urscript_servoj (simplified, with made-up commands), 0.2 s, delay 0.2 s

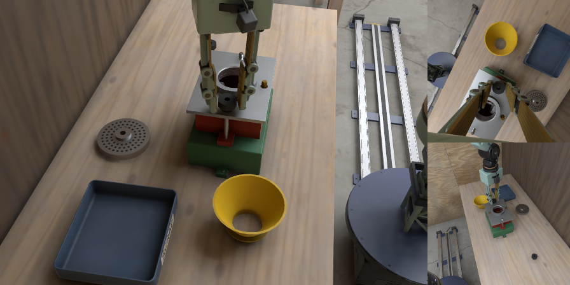R joints -31 34 111 0 36 101, 640 364 1011, 0 0 -100, 94 35 0, 44. Torso joints 164. Camera 543 1009 1555, 13 -69 -72, -98 -19 1
servoj([-0.5380, 0.5924, 1.9287, -0.0007, 0.6197, 1.7561])
rq_move(191)
set_torso([0.164])

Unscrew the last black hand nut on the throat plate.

servoj([-0.5381, 0.5925, 1.9285, -0.0012, 0.6209, 2.4039])
